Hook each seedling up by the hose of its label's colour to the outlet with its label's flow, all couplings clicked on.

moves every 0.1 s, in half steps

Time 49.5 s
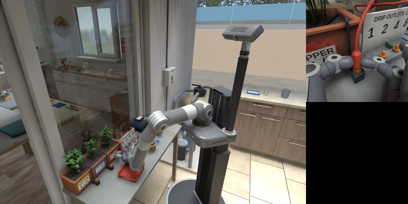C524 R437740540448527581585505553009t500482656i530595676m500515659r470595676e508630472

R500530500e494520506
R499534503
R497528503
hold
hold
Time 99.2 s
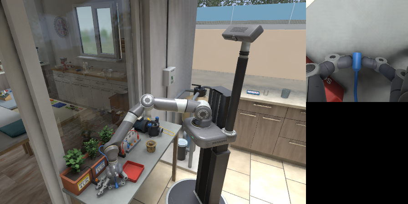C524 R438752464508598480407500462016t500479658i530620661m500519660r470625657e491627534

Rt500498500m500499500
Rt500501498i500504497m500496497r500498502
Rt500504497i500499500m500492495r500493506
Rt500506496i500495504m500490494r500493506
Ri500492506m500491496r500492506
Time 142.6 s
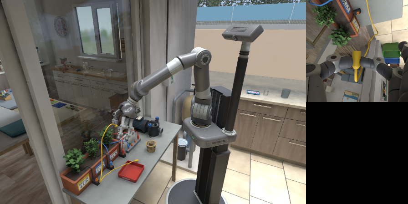C524 R445642474445582483555520419010t500481658i530594677m500514660r470595677e571545513

R453586497492528513500t500511494r500499500e464528407
R439608493489536518500t500513493m500479487e451544386
R435612495488536521500t500515491i500501500m500475483r500501499e438554397
R439606501488532521500t500518489m500472480
R444598504487528519500t500520488m500469477
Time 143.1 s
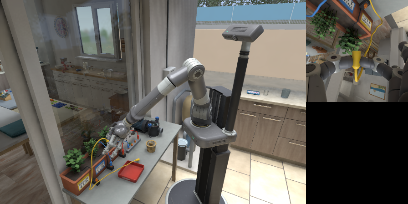C524 R428670474429571495524518405010t500481657i530595677m500514660r470594676e556557488

R448596501487524519500t500523485m500465472
R445600493487522519500t500524484m500463469
R444606489487522517500
R443608488486518515500
R447606486488514515500
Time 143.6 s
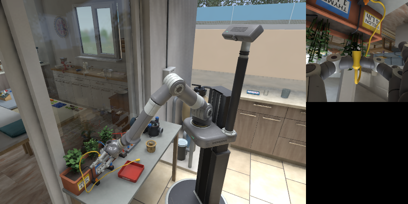C524 R413698472419559503502509400010t500482657i530595677m500514660r470594676e530576481

R453604491488514515500e431600471
R459600493490512514500e442600471
R468594494491510511500e451594479
R476582498492508509500e463584483
R485566499494506506500e479568482
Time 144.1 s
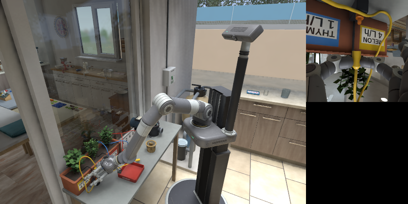C524 R403723471414550508491500400010t500482657i530595677m500514660r470594676e516602473

R492548501495504504500e487550486
R496530501497502503500e491532492
R496516501t500522486i500499500m500465473r500499501e493518498
R500508500t500519488i500496502m500469477r500495502e496508501
Rt500516491i500493503m500473482r500491503e499500503
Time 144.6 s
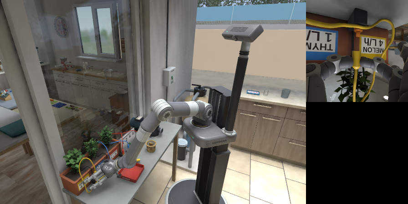C524 R402729471413549509489498401010t500481657i530592678m500514660r470591678e513611471

Rt500513493m500477486r500493502
Rt500511494i500498500m500480488r500499500
R498504501i500502499r500504499
R496516499i500505498r500506498
R495528497
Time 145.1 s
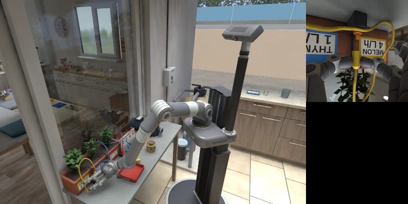C524 R402731470413549509489498401010t500481658i530591678m500514660r470591678e513612471

R497528499
R500522500i500502499r500502499
R500518500
R500516500
R500516500
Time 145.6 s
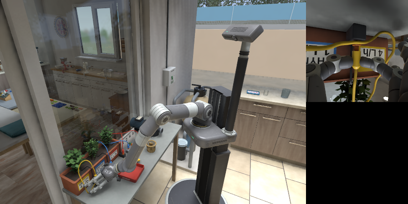C524 R402737470413549509489498401010t500481658i530594677m500514660r470593676e511617471

R500516500i500501499r500501500
R500522500t500514492m500476484
R500528500t500517490m500473481
R500530500t500519489m500469478
R500534500t500522486m500466475
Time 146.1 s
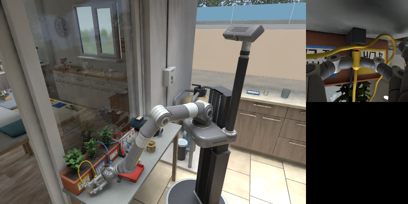C524 R402739470413548508489498401010t500481657i530594676m500514659r470595676e511620471

Rt500524485m500464472
Rt500524485m500463472
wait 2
R500518500e501510496
R500510500e501502497
R500504500e502496499
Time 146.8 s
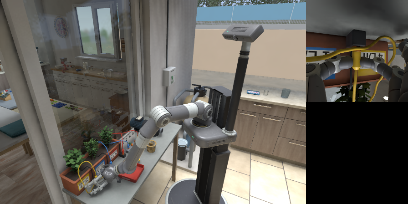C524 R402739470413548508489498401010t500481657i530594676m500514659r470595676e511620471

R500500500e502496499
R500498500e500498500
Re502496499
R498496501t500521486i500498501m500466474r500498501
Rt500518489i500497502m500470479r500497501
Rt500517490i500498501m500472481
Rt500519488m500469478r500500499
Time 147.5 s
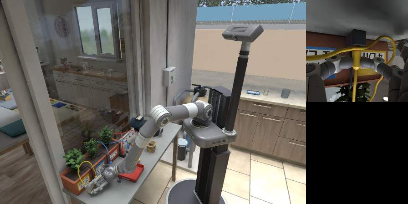C524 R402739470413549508489498401010t500481657i530592677m500515660r470592677e511620470

R500500500t500522486i500501499m500466474r500502499
Ri500502499
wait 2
Rt500519488m500470478
Rt500508496m500486493
Rt500499500m500499500
Rt500498500m500501500
Rt500497500m500502500
Rt500497500m500503500
Rt500495500i500513494m500507500r500513494
Rt500495500i500517491r500517491
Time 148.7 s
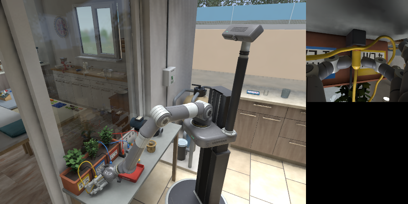C524 R402739470413549508489498401019t500477657i530597675m500519660r470597675e511620470

Rt500498500i500517490m500504500r500519488
Ri500516489m500501500r500516489
Rt500499501i500513490m500501500r500513491
R504496501i500510492r500509493
R508492499i500506495m500501500
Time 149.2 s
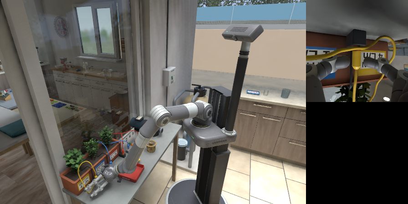C524 R402739470413549509489498401026t500474658i530621660m500523660r470622659e511619470

R518484496
R528476495
R540460488r500501499
R549442481
R550428479495502497500
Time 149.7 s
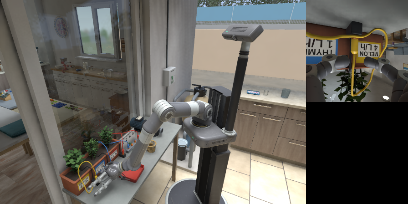C524 R411730468413549508490498401027t500473658i530624657m500524660r470624657e517608468

R549422481490506495500
R546422491485514492500e543412515
R547426495477520489500e542412526
R543430502470526485500e537414540
R536436513465532482500
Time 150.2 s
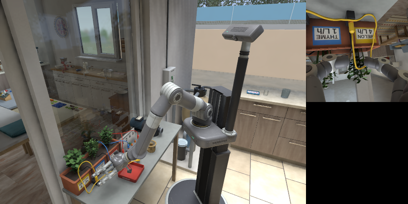C524 R424709465419558510475481405027t500473658i530624657m500524660r470625657e527584475

R536446519464534481500
R542458524466536480500
R549472528466538480500
R552484535468538479500
R552494542470540479500
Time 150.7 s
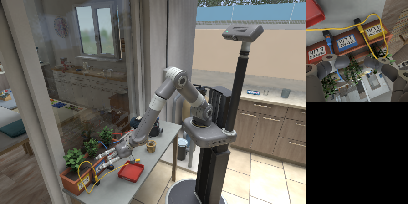C524 R437700473435575513441461429027t500473658i530624657m500524660r470625657e534568489

R547498545470542481500
R545498546472542480500
R546498548474544479500
R546498548477546480500
R545500546477546480500
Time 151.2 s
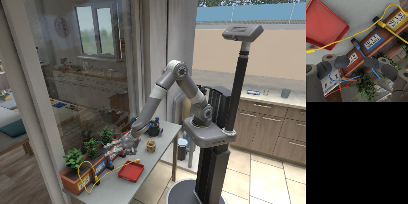C524 R450699485455588515413461470027t500473658i530624657m500524660r470625657e536561503

R545500546479546482500
R543498547481548481500
R543498547483548480500
R541500547485548480500
R537506547489550480500
